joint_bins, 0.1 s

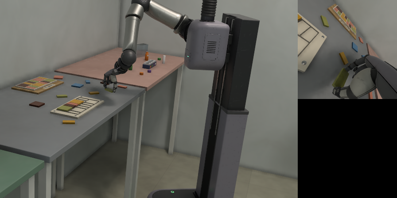R joints 119 10 34 112 79 68 -33, 459 -101 51, -2 -6 -100, 63 -78 4, 28, tips 12 11 105, 13 66 105, 5 36 55, -8 35 49. Torso joints 769. Base. Camera 684 1756 605, -21 -93 -30, -98 19 9

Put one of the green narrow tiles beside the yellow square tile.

122 122 130 110 131 127 111 41 128 128 128 128 128 128 128 128 128 128 128 128 128 128 128 128
